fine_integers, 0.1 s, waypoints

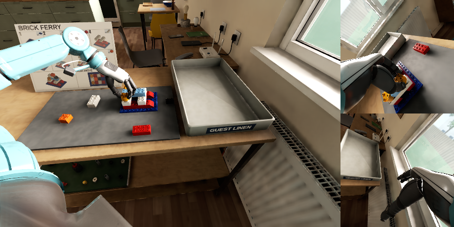R 465 -114 350, 0 0 -100, 100 0 0, 96, tips 15 -12 123, 21 106 124, 4 106 125. L 456 447 82, 4 0 -100, -51 86 -2, 24, tips 16 -27 124, 21 -66 125, 4 -67 126. Base. Camera 196 46 426, 58 40 -71, 56 -83 0
46523,-11444,34960,-22219,-22203,2,9600,1503,-1201,12308,2122,10563,12425,404,10632,12533,45634,44703,8225,-8182,29911,-133,2412,1559,-2718,12406,2130,-6577,12475,419,-6683,12561,0,0,0

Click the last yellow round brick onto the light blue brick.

46533,-11450,34954,-22219,-22204,1,9600,1500,-1198,12309,2123,10560,12426,403,10630,12534,45586,44774,7367,-8207,29901,-129,944,1666,-4362,11915,2060,-5663,12198,411,-5865,12249,-4,-16,-2
